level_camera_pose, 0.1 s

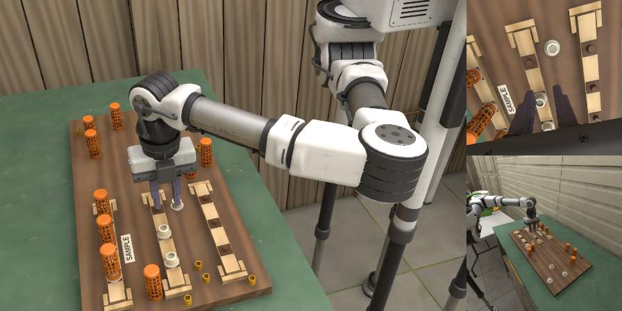R -123 607 643, 0 100 0, 95 0 30, 26. Base. Camera 702, 0 62 79, 100 0 0
R469652411500600500595500530026 B500500500

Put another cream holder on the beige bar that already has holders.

R471655422500600500595501531026
